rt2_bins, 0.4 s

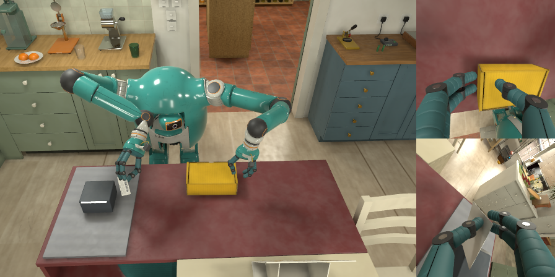R 573 -122 229, 82 -26 -51, 28 -59 76, 6, tips 0 -12 145, 12 11 146, -12 11 146. L 482 311 145, 0 -20 -98, -2 -98 20, 29, tips 0 24 145, 12 -22 147, -12 -22 146. Base. Camera 1412 144 1113, -76 3 -64, 4 100 0

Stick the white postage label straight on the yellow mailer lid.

0 126 171 130 120 132 186 242 128 128 128 128 128 128 128 128 128 128 128 128 128 128 128 195 128 128 128 128 128 128 128 128 128 128 128 128
